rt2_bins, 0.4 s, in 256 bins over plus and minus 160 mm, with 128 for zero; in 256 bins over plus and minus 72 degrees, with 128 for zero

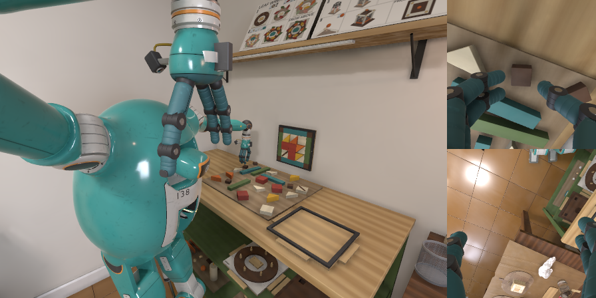R 327 -250 451, 0 0 -100, 0 100 0, 126, tips 0 -75 146, 12 74 147, -12 74 147. L 86 769 61, 0 -1 -100, 17 99 -1, 38, tips 0 28 145, 12 -27 146, -12 -27 146. Base. Camera 472 -506 534, -38 88 -28, 92 39 0

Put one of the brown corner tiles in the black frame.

0 128 128 128 128 128 128 0 128 128 128 128 128 128 128 128 128 129 127 106 128 128 128 187 128 127 128 128 130 128 128 130 128 128 128 128
